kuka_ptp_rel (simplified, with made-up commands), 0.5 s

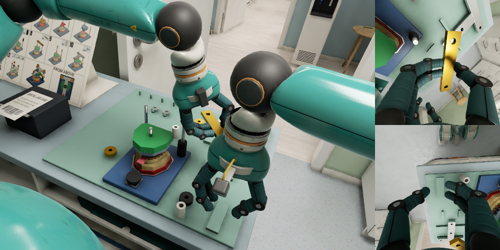R joints 142 89 -82 138 124 -89 -10, 320 -193 93, -1 2 -100, 1 100 2, 29, tips 0 -24 145, 12 23 146, -12 22 146. L joints 146 40 -85 98 -73 71 44, 458 -105 123, 23 -25 -94, 64 -69 34, 17, tips 0 38 147, 12 4 136, -12 4 136. Torso joints 372. Base. Camera 24 -224 467, 75 29 -60, 41 -91 8

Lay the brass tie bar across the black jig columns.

R: PTP_REL {A1 1.62, A2 -14.49, A3 -1.73, A4 -2.16, A5 -2.08, A6 7.13, A7 10.68}
R: GRIP(29.3)
L: PTP_REL {A1 -8.76, A2 4.14, A3 12.06, A4 -11.92, A5 12.31, A6 12.84, A7 -62.25}
L: GRIP(1.8)
